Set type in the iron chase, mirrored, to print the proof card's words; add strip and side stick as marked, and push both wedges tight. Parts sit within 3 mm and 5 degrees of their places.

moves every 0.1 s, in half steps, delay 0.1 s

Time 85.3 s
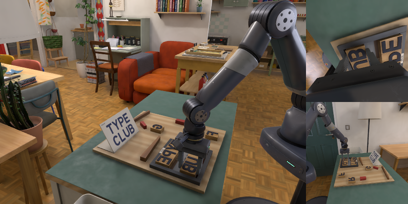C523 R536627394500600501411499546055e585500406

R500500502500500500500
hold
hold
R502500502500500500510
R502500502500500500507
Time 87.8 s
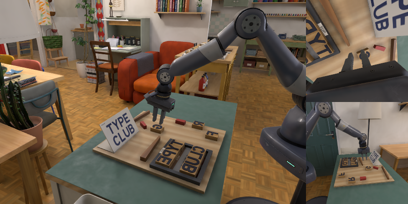C523 R507612458487599509416484552025e582503436

R448512619506504508500
R446512619506504508500
R450514615504504510500
R457514598504504508500
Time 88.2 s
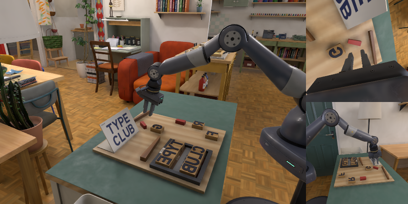C523 R495615485482598513419478554025e576516448

R466512576504504506500
R478510547502502504500
R491508522
R496506508
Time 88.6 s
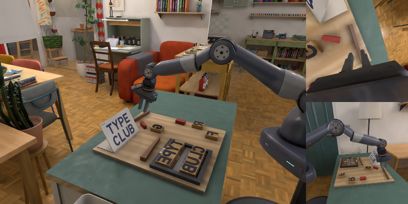C523 R488618499479597515421475556025e572530457

hold
hold
R502498498500500502500
hold
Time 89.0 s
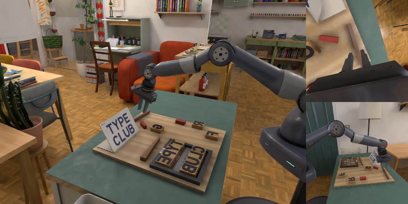C523 R488619500479597515421474556025e572532458

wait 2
R502498500
R502500500
R500506500
R498516502
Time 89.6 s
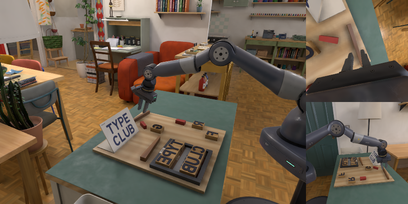C523 R488619500479596515421474556025e572531458

R496528502
R494532504
R494530504
R496522504
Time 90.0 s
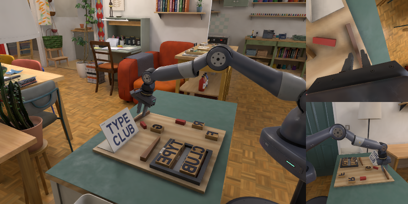C523 R486626501479597515421474556025e570536458

R498512502
R500504500
R502500500
hold
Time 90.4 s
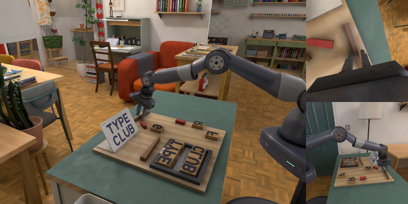C523 R485628501479596515421474556025e569540459

R502498500500500500482
hold
hold
hold
hold
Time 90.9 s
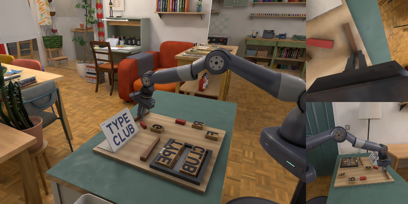C523 R485628501479597515421474556011e569540459

hold
hold
hold
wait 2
R504498498
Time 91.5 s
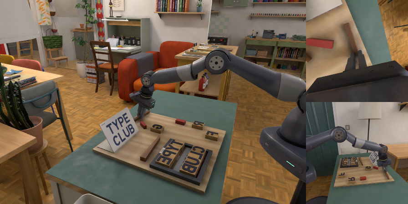C523 R485629501479597515421474556011e569540459

hold
hold
hold
R502488498
R502478498
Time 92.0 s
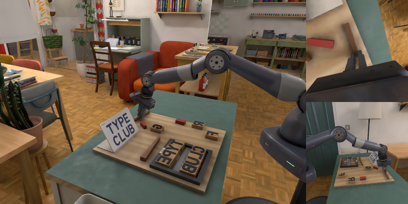C523 R486628501479597515421474556011e569540459

R506466494
R513458487
R528454469500498498500
R548458450498496494500
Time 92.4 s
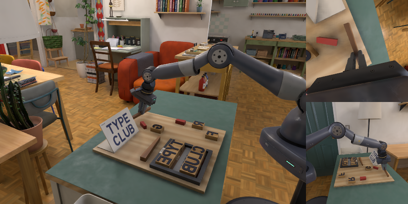C523 R487621499479597515421474555011e571534458

R567470429498496494500
R580480414496496492500
R587486404496496492500
R589488401494496492500
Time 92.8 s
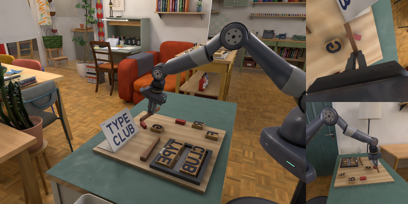C523 R502615483483598513418479553011e578515450

R587490402494496490500
R581492400494496490500
R567498395496496490500
R556502385494494490500
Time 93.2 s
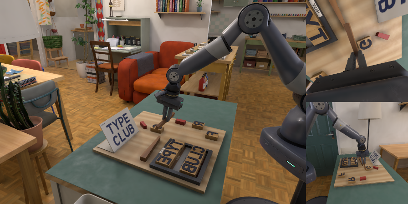C523 R520614461488599508415486551011e587500440

R540506380494494490500
R530510374494496490500
R524512375494496490500
R522512385494494492500
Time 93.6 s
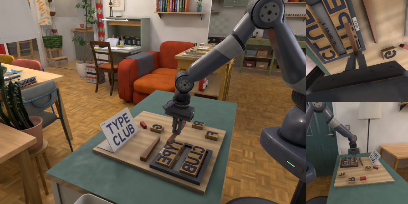C523 R529615434495600504413494549011e590495428

R517512405494496494500
R514512427494498496500
R508510458496498496500
R503508480
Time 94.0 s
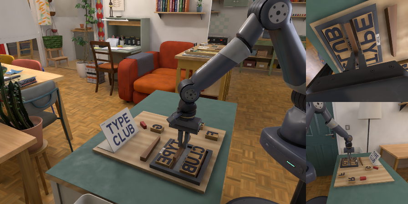C523 R532618416499600501411499546011e589495419

R502506494
R502504500
R500504502
R500502502
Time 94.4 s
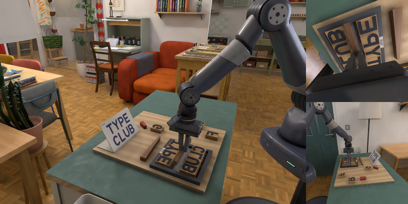C523 R533620414500600500411500546011e588496417

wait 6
R500500502
hold
hold
hold
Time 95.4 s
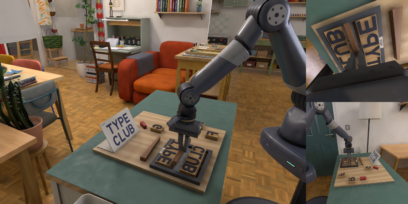C523 R532620414500600500411500546011e587497418

R502502502502500500500
R502508502
R502514500504500498500
R502518500506500498500
R500516498
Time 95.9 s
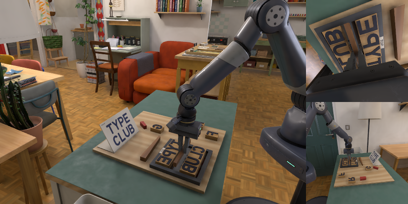C523 R532622414501600502411500546011e586498417

R500510498
R500508498
R500508498496500500500
R502508500496500502500
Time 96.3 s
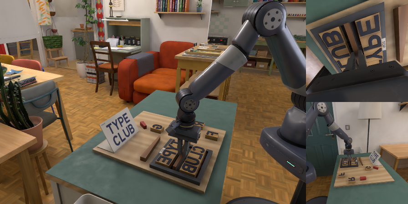C523 R532625414501600504411499546011e584500416

R502510500496500502500
R502510500496500502500
R500506502
hold
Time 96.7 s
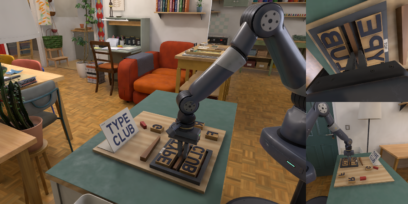C523 R532627414500600501411500546011e583501417

hold
R502500500
hold
R502500500500500500510
R502500500500500500504
hold
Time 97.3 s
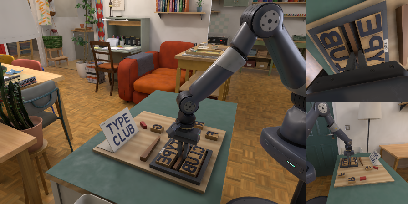C523 R532628414500600500411499546011e583501417

hold
hold
R500492502
R500484502
R502472500
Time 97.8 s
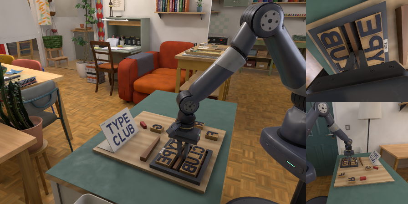C523 R532627414500600500411499546015e583501417

R500460502
R488454509
R471456515500498500513
R445466529500496500500
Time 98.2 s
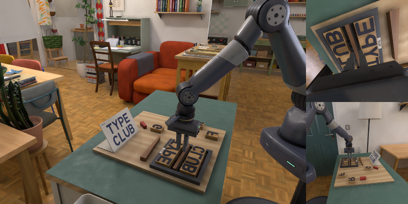C523 R530618415499600500411499546015e587497418

R424478540500496500500
R408496549500496500500
R406510549500496500500
R422518542
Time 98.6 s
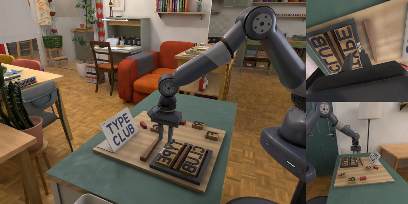C523 R512615424500600500410500543028e581503422

R445520529500498502500
R471516515500498502500
R490512506
R498506502
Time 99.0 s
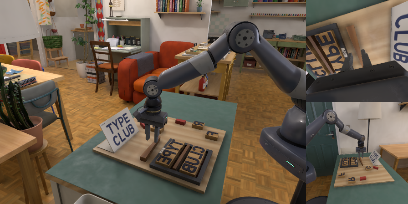C523 R502620429500600500409500542028e573514425

R500502500
hold
hold
hold
R502508500
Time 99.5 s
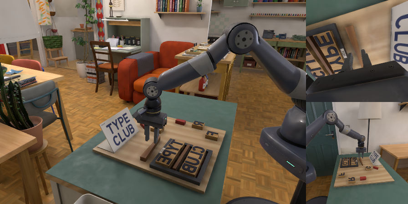C523 R502620429500600500409499542028e572514425

R502518500
R502528500
R502532500
R502526500
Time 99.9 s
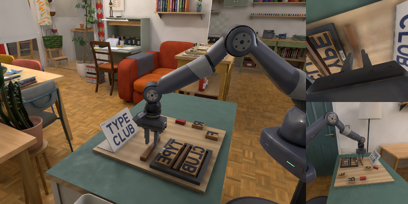C523 R502625429500600500409500542028e571516425

R502514500
R502504500
hold
R502498502500500500482
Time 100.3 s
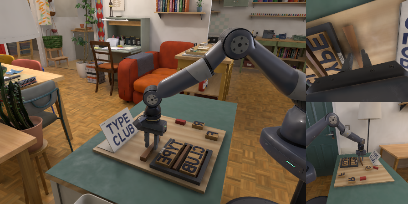C523 R502628429500600500409499542028e570519425

hold
hold
R500498500
hold
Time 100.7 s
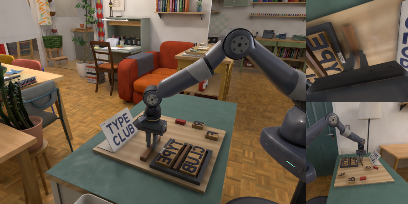C523 R502628429500600500409500542017e570519426

hold
hold
R502490500
R504480500
R508468498
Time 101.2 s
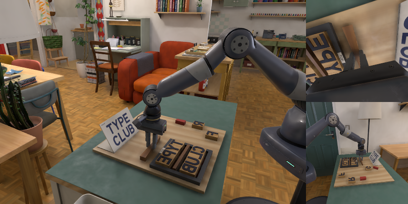C523 R501627429500600500409499542017e570518425

R516458493
R535454482
R557458469
R580468456
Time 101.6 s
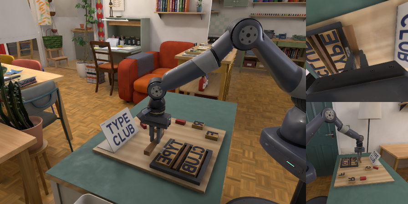C523 R507618426499600500409499542017e575511424

R598480449
R609490443
R611498442
R607506445
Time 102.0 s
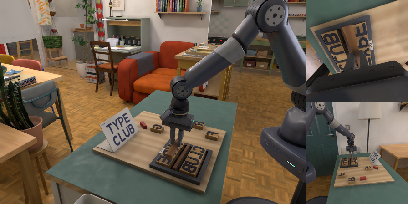C523 R528615415499600501409499542017e587497419

R602510447
R584510458
R563510469
R535510482
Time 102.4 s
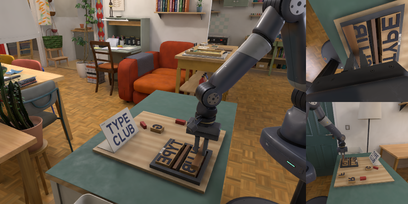C523 R548617404499600501409499542017e597490413

R516510491
R506508498
R502506500
hold
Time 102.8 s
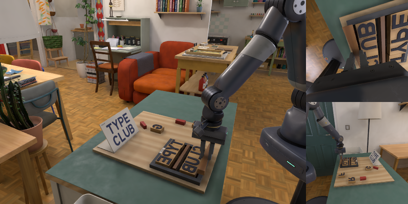C523 R552619402500600500409500542017e597489411

R500500502
R500500502
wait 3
R500502500
R500508502
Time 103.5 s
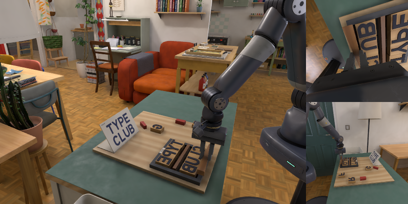C523 R552620402500600500409500542017e597490411

R498512504
R494514506
R486512509
R479506511
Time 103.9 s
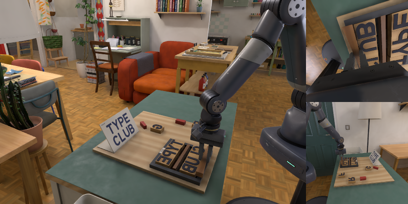C523 R550623403500600500409500542017e595491411

R477502513
R477500513
R483498511
R486498509
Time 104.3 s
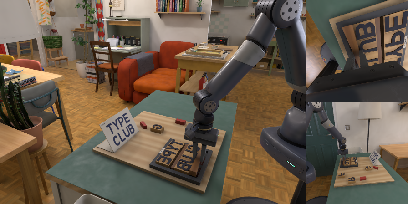C523 R545623406500600500409500542017e592493412

R492500506
hold
R500498502
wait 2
R502498500
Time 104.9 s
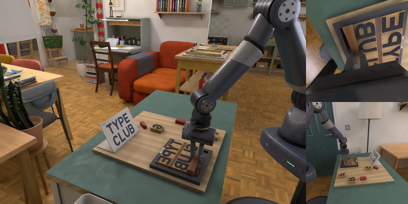C523 R544623407500600500409500542017e591494413

R504498498500504500500
R510498498502506500500
R516498495504504498500
R516502495506502498500
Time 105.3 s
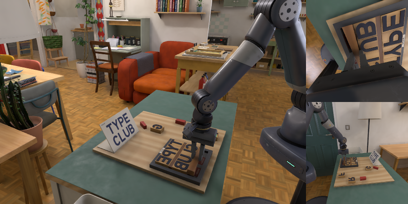C523 R545623406500600501410499544017e591494413

R512504497506502498500
R506504496
R504504496
R502506498496500500500
